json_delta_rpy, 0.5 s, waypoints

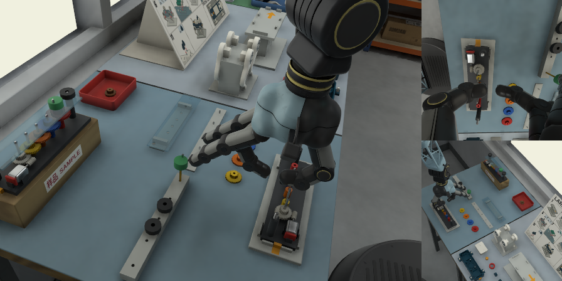R 569 170 81, 5 0 -100, 100 -6 5, 14, tips 0 -20 158, 30 124 157, 0 17 160, -30 122 159. Camera 594 589 502, 15 -74 -66, -96 -26 8

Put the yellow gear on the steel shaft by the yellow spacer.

{"arm": {"position": {"x": 67.1, "y": -51.0, "z": -5.3}, "rotation": {"roll": 0.1, "pitch": 0.0, "yaw": 0.3}, "thumb": {"thumb_x": 0.0, "thumb_y": -0.7, "thumb_z": 0.1}, "index": {"index_x": 0.0, "index_y": 0.1, "index_z": -0.1}, "middle": {"middle_x": 0.0, "middle_y": 0.1, "middle_z": -0.1}, "ring": {"ring_x": 0.0, "ring_y": 2.5, "ring_z": -2.7}}}
